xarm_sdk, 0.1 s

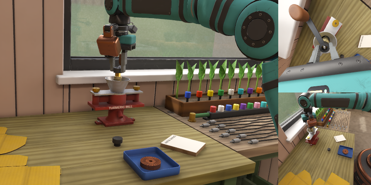R 852 249 202, 8 -4 -100, -64 -77 -1, 30. Camera -184 552 372, 91 -34 -23, -34 -94 7
arm.set_servo_cartesian([851.5, 248.7, 201.8, -179.1, -4.9, -39.6])
arm.set_gripper_position(230)

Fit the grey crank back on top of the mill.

arm.set_servo_cartesian([851.3, 248.2, 195.8, -179.1, -5.0, -39.6])
arm.set_gripper_position(0)
